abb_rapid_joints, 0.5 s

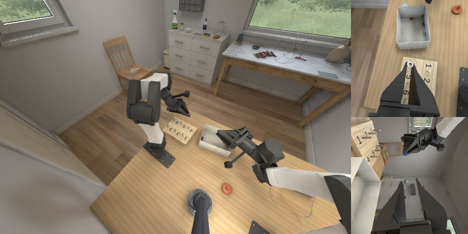R joints 44 11 146 -71 56 81, 265 79 166, 21 98 5, -20 -1 98, 28. L joints -30 -9 121 79 49 56, 277 265 162, 21 -64 -74, -97 -8 -21, 11. Camera -100 49 642, 51 41 -76, 63 -78 0
T_ROB_R: MoveAbsJ [43.7,11.0,146.4,-71.0,55.8,81.0], vmax, fine, tool0;
T_ROB_R: g_MoveTo 28.0;
T_ROB_L: MoveAbsJ [-30.3,-9.3,120.7,79.3,48.6,55.6], vmax, fine, tool0;
T_ROB_L: g_MoveTo 10.8;

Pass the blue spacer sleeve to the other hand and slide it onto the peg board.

T_ROB_R: MoveAbsJ [41.8,6.5,150.0,-70.5,53.8,81.0], vmax, fine, tool0;
T_ROB_L: MoveAbsJ [-58.4,-13.8,126.7,81.5,54.8,42.9], vmax, fine, tool0;
T_ROB_L: g_MoveTo 0.8;
